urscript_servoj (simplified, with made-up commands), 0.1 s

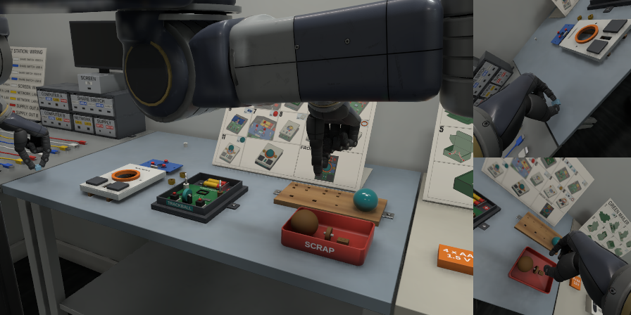R joints 96 98 -87 133 73 -59 45, 370 -293 154, 0 0 -100, 100 0 0, 13, tips 15 27 124, 15 67 126, 6 44 74, -10 40 66, -21 39 60. L joints 98 23 -39 112 54 -109 -50, 306 424 53, 0 0 -100, -95 31 0, 1, tips 15 -35 124, 16 -59 125, 6 -44 71, -10 -40 62, -21 -39 56. Torso joints 519. Base. Camera -270 -466 382, 83 45 -32, 48 -88 0
right: servoj([1.6813, 1.7037, -1.5101, 2.3261, 1.2695, -1.0269, 0.7817])
right: rq_move(221)
right: set_thumb([0.015, 0.027, 0.124])
right: set_index([0.015, 0.067, 0.126])
right: set_middle([0.006, 0.044, 0.074])
right: set_ring([-0.010, 0.040, 0.066])
right: set_little([-0.021, 0.039, 0.060])
left: servoj([1.7057, 0.3933, -0.6724, 1.9609, 0.9432, -1.8989, -0.8643])
left: rq_move(251)
left: set_thumb([0.015, -0.035, 0.124])
left: set_index([0.016, -0.059, 0.125])
left: set_middle([0.006, -0.044, 0.071])
left: set_ring([-0.010, -0.040, 0.062])
left: set_little([-0.021, -0.039, 0.056])
set_torso([0.519])
set_base([0.000, 0.000, 0.0000])

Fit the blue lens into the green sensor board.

right: servoj([1.6822, 1.7035, -1.5102, 2.3260, 1.2695, -1.0264, 0.7807])
right: rq_move(222)
right: set_thumb([0.015, 0.028, 0.124])
right: set_index([0.015, 0.066, 0.126])
right: set_middle([0.006, 0.043, 0.074])
right: set_little([-0.021, 0.039, 0.059])
left: servoj([1.6139, 0.4728, -0.6275, 2.0627, 0.9963, -1.9498, -0.6731])
left: rq_move(255)
left: set_thumb([0.016, -0.045, 0.121])
left: set_index([0.018, -0.050, 0.122])
left: set_middle([0.006, -0.044, 0.068])
left: set_ring([-0.010, -0.040, 0.059])
left: set_little([-0.020, -0.040, 0.054])
